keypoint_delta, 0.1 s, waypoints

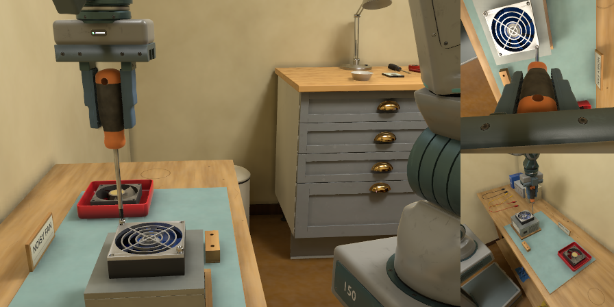R -151 132 562, 0 100 0, -100 0 4, 32. Camera 408, 0 30 95, 100 0 0

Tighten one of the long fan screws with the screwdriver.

R501499500482500529521500472
